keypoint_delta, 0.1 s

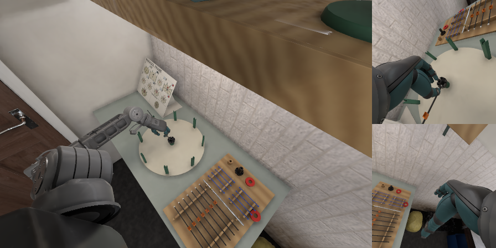R 204 339 -42, 0 100 0, 92 0 40, 96, tips 15 -12 123, 21 106 124, 4 106 125, -13 107 122. L -141 714 500, 2 98 18, -100 1 2, 21, tips 15 -28 124, 23 -65 125, 7 -65 125, -10 -40 66. Base. Camera 1640, 0 78 63, 100 0 0

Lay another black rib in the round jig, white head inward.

R500500500 L515501454507501503512501479t500501501i500499499m500500500r500499499
